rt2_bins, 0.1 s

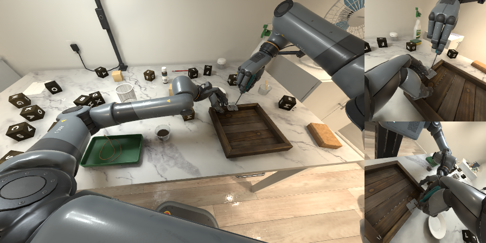R 618 -146 135, -1 0 -100, -58 82 1, 1, tips 25 36 122, 25 62 126, 6 45 119, -14 43 56. L 561 -73 65, -14 -71 -69, -98 22 -3, 34, tips 17 -22 124, 26 -72 125, 6 -72 124, -15 -73 121. Base. Head 13 50. Camera 123 17 440, 63 14 -76, 22 -98 0

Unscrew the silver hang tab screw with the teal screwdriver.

0 128 128 130 129 128 126 253 128 128 128 128 128 128 128 128 128 128 128 128 128 128 128 128 128 128 163 128 128 128 128 128 128 128 128 128 128 128 128 128 128 128 128 128
